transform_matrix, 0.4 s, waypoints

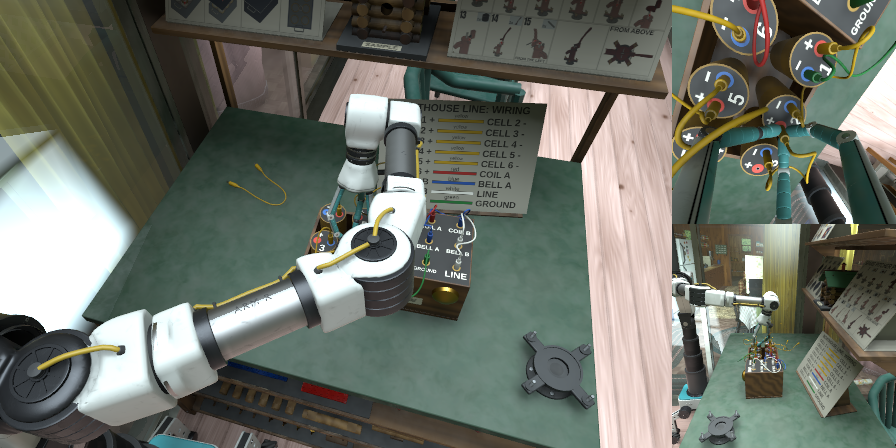R 502 -451 181, -29 4 -96, -95 10 29, 6, tips 0 -11 197, 6 5 199, -8 4 199. Base. Camera -84 -555 992, 60 14 -78, 19 -98 -3
matrix: -0.112 -0.950 -0.290 0.502 -0.994 0.104 0.045 -0.451 -0.012 0.293 -0.956 0.181; gripper: 0.006; thumb: 0.000 -0.011 0.197; index: 0.006 0.005 0.199; middle: -0.008 0.004 0.199
base: 0.000 0.000 0.000

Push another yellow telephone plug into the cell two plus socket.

matrix: -0.111 -0.950 -0.292 0.501 -0.994 0.102 0.045 -0.453 -0.013 0.295 -0.955 0.170; gripper: 0.025; thumb: 0.000 0.007 0.191; index: -0.021 -0.012 0.184; middle: 0.021 -0.012 0.184
